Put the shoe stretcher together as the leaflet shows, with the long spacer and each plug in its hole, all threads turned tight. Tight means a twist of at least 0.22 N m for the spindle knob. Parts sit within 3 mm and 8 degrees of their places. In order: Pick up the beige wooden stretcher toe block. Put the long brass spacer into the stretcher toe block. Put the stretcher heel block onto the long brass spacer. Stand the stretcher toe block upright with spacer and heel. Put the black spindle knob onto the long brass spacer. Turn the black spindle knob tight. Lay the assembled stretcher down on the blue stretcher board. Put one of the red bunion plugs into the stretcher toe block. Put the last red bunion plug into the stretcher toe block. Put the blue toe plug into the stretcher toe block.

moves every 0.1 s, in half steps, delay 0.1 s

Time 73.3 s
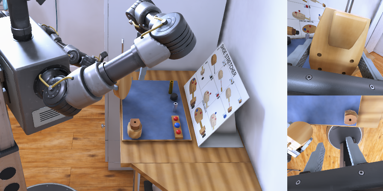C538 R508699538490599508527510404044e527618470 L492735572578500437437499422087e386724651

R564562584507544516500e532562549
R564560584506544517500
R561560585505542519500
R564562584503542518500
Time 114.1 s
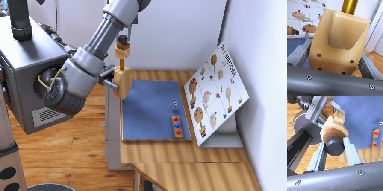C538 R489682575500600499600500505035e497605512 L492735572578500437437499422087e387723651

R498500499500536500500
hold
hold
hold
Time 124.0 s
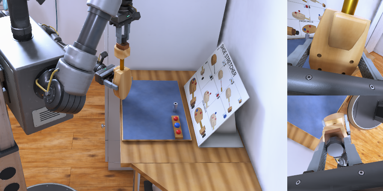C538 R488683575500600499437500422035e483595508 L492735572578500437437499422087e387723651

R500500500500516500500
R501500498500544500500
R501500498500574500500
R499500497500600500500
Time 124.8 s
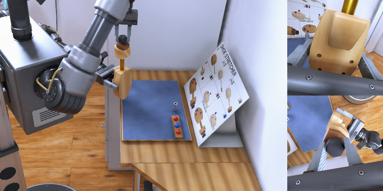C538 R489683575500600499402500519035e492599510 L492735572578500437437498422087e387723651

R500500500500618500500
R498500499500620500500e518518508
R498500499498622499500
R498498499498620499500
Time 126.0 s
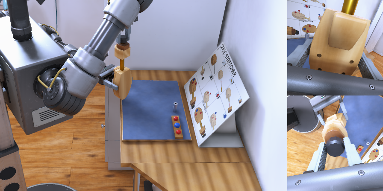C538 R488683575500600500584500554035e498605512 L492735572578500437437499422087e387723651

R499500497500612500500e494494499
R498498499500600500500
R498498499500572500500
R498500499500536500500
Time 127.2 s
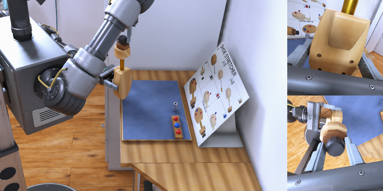C538 R489683575501600500597499474046e499606512 L492735572578500437437499422087e387723651

hold
R498498499499484502500
R500498500499458502500e489488496
R500500500500426500500
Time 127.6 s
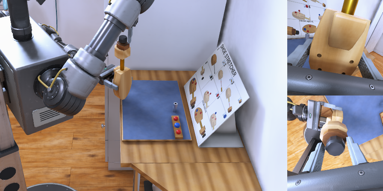C538 R488683575500600499598500481046e499606512 L492735572578500437437499422087e387723651

R498500499500400500500
R497500498500386500500
R498498499502380501500e476478490
R501500498501378503500
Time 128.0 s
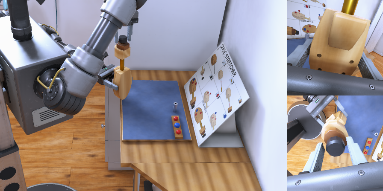C538 R488683575500600499588500548046e495603511 L492735572578500437437499422087e387723651

R501498498499378502500
R498498499500380500500
R497500501500380500500e471480494
R498500499502380501500
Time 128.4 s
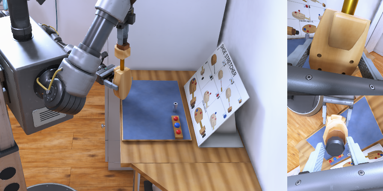C538 R488683575500600499512501599046e489598509 L492735572578500437437499422087e387723651

R499500497502380501500
R499498497500380500500
R501498498500380500500
R500498500499380502500e488496500
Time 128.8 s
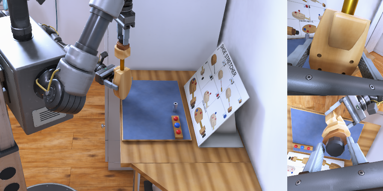C538 R489683575500600499443501582046e485595509 L492735572578500437437499422087e387723651

R498500499499378502500e498500499
R498500499499378502500e503502499
R501500498502380501500e501500498
R500498500502380501500e501500498
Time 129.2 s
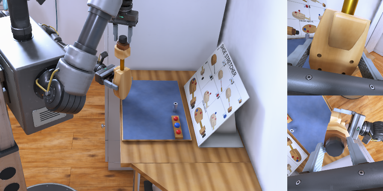C538 R488683575500600499401500512046e484595509 L492735572578500437437499422087e387723651

R498498499500380500500e501500498
R498498499500386500500
R500500500499400502500e502500501
R501500498499428502464
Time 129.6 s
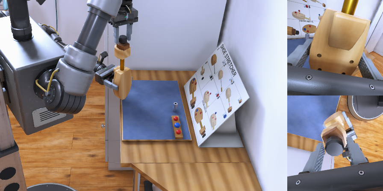C538 R489683575500600499422500437046e484595508 L492735572578500437437499422087e387724651

R498500499500464500500
hold
hold
hold
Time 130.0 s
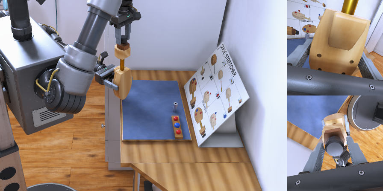C538 R488683575500600499439500421046e483594508 L492735572578500437437499422087e387723651

hold
hold
hold
R500500500500516500500
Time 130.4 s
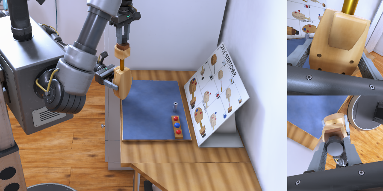C538 R489683575500600499439500421034e483594508 L492735572578500437437499422087e387723651

R500500500500542500500
R501500498500574500500
R501500498500600500500
R499500497500614500500
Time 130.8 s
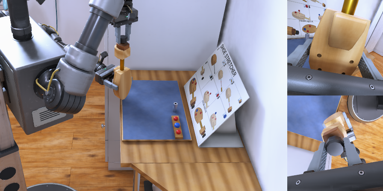C538 R489683575500600499415500447034e485596509 L492735572578500437437499422087e387723651

R498500499501622498500
R498500499501622498500
R500500500500622500500
R500500500500620500500e519516507
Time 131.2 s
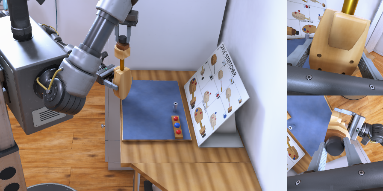C538 R489683575500600499407500537034e493600510 L492735572578500437437499422087e387723651

R498500499499620497500
R498500499499620497500
R498500499499620497500
R501500498500620500500
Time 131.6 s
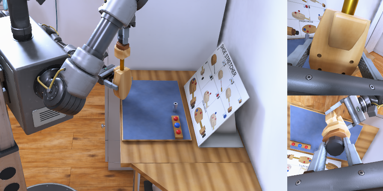C538 R488683575500600500465500594034e497604511 L492735572578500437437499422087e387724651

R499500497500620500500e505506503
R499500497498622499500
R497500498498620499500e494498503
R497500498498622499500e496498502
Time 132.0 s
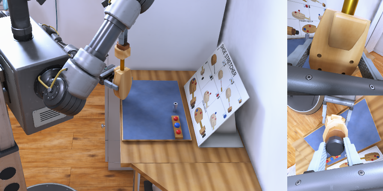C538 R489683575500600500536500593034e499605512 L492735572578500437437499422087e387724651

R498500499498622499500e496496500
R498500499500622500500e501500503
R499500497500620500500e501502503
R498500499500614500500e497498501
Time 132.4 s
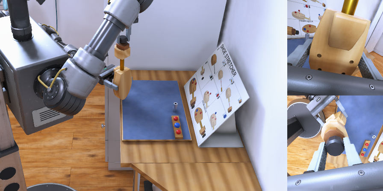C538 R489683575500600500594500535034e498605512 L492735572578500437437499422087e387723651

R498500499500600500500e497498501
R498500499500572500500
R498500499500536500500
R501500498
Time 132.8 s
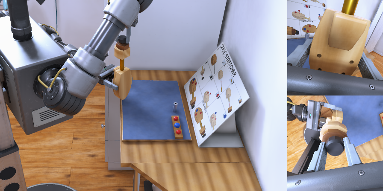C538 R488683575501600499597499474034e499605512 L492735572578500437437499422087e387723651

hold
hold
R498500499500500500512
hold
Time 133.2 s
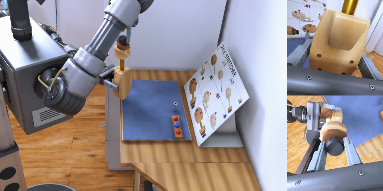C538 R489683575500600500596500473034e499605512 L492735572578501437437499422087e387723651

hold
hold
R498498499500494500500
R498498499500470500500
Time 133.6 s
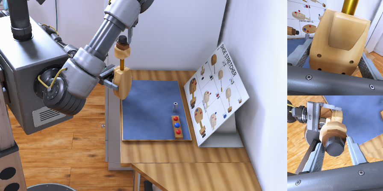C538 R489683575500600499596500474046e499606512 L492735572578500437437499422087e387723651

R500498500499442502500
R501500498499412502500e482484494
R498500499500392500500
R498498499502380501500
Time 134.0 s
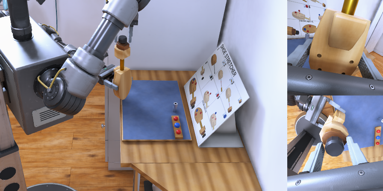C538 R489683575500600499596500529046e496603511 L492735572578500437437499422087e387723651

R498498499502378501500e476480490
R499498497500378500500
R499500497500380500500
R498500499499380502500
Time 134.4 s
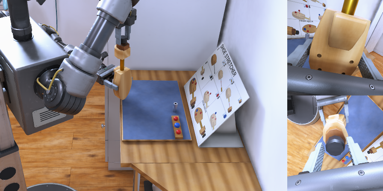C538 R489683575500600499552500586046e492600510 L492735572578500437437499422087e387724651

R500500500499378502500e473482495
R500498500500380500500
R498498499502380501500
R498498499502380501500
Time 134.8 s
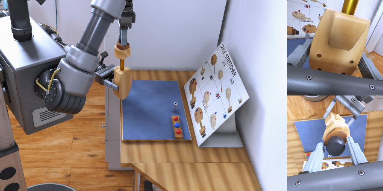C538 R489683575500600499471501596046e487596509 L492735572578500437437499422087e387723651

R499500497500380500500e489494498
R501500498500378500500e497498501
R500500500499378502500e504502500
R500498500501380503500
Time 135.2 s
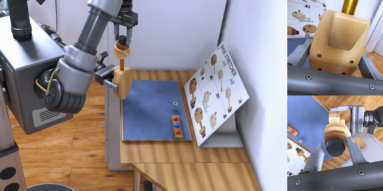C538 R489683575500600499405501532046e484595509 L492735572578500437437499422087e387723651

R498498499499380502500e498500499
R499498497500378500500e503500499
R498500499500380500500
R500500500502392501500e503500499
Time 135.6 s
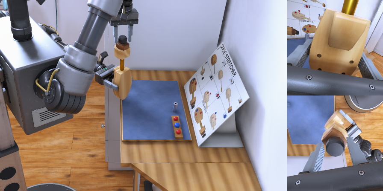C538 R488683575500600499408500461046e484595509 L492735572578500437437499422087e387724651

R498500499499410502464
R498500499499446502500
R501500498500480500500
hold
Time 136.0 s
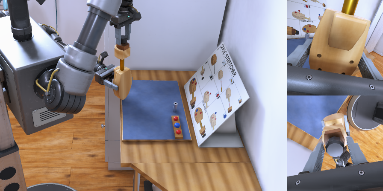C538 R489683575500600499440499420040e483595509 L492735572578500437437499422087e387723651

hold
R498498499500500500500
R498498499500504500500
R498498499500526500500
R500500500500554500500
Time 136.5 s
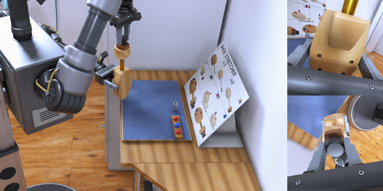C538 R488683575500600499438499421035e484595508 L492735572578500437437499422087e387723651

R500500500500582500500
R501500498501600498500
R501500498501610498500
R498498499501612498500
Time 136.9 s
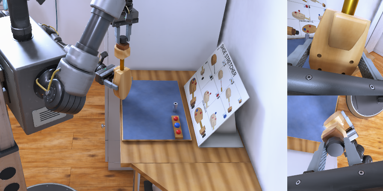C538 R489683575500600499408499460035e487597509 L492735572578500437437499422087e387723651

R498498499499612497500
R500500500498612499500
R500500500498612499500
R501500498499612497500e517514507
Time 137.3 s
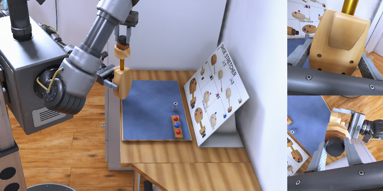C538 R489683575499600499410500544035e494601510 L492735572578500437437498422087e387723651

R499500497499612497500
R499500497499612497500
R498500499498612499500
R500500500498610499500e509514508
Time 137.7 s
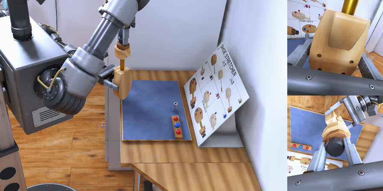C538 R488683575500600500467500594035e498605511 L492735572578500437437498422087e387723651

R500500500498598499500e496500502
R499498497498584499500
R498498496498568499500
R498500496498556499500e496500502
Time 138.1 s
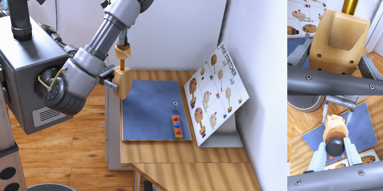C538 R489683575500600500525500597035e499605512 L492735572578500437437498422087e387723651

R499500497498548499500e489492498
R498498499498542499500
R498498499498532499500
R498500499499526502500
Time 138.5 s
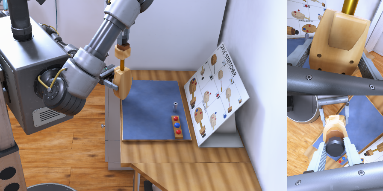C538 R489683575500600500556500583035e498605511 L492735572577500437437499423087e387723651

R501500498499516502500
hold
hold
hold
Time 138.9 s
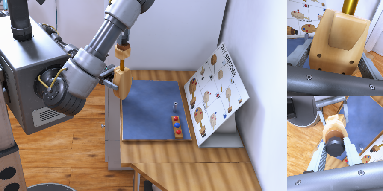C538 R489683575500600500565500576035e499606512 L492735572577501436436498423087e387723651

R515496479504502498500 L507496500511498502500
R534496458509504493500e531490444 L518494501521498508500
R555498435511504490500e542488420 L526494499532500512500
R562504423512506488500e545494413 L530494497537502515500
